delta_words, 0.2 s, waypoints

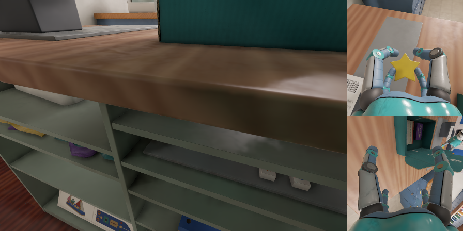R 382 -190 272, -62 75 24, -24 -47 85, 126, tips 0 -73 123, 73 0 123, 0 73 123, -73 0 123. L -136 -87 518, 4 58 82, 75 -56 36, 57, tips 0 30 122, 26 0 121, 0 -40 123, -40 0 123. Base. Head 20 31. Camera 874, 0 52 85, 100 0 0

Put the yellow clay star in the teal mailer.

R right 0t500500500i500500500m500500500r500500500 L right 17 up 5 near 60 tipnear 2 cw 10 close 15t500500500i500500500m500508499r508500498 B500500500
